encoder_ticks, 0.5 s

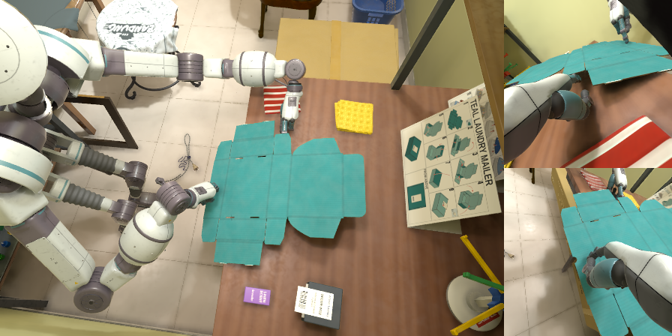R joints 56 34 -30 127 46 -96 6, 574 -110 763, -14 -13 -98, 70 69 -19, 0, tips 44 96 117, 40 137 149, 8 50 80. L joints 85 29 -28 53 88 -90 -80, 875 271 750, 1 -21 -98, -8 97 -21, 0, tips 44 -96 117, 37 -172 125, 8 -50 80. Torso joints 351. Base. Camera 849 -447 1881, -8 41 -91, 99 12 -3
2686,2431,1706,3488,2572,956,2114,0,44,96,117,40,137,149,8,50,80,3012,2376,1729,2653,3053,1028,1136,0,44,-96,117,37,-172,125,8,-50,80,351,0,0,2048

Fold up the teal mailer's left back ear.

2782,2404,1713,3421,2615,912,2100,0,45,96,118,40,135,150,7,49,81,3012,2374,1730,2652,3054,1029,1136,0,44,-96,117,36,-172,125,8,-50,80,351,0,0,2048
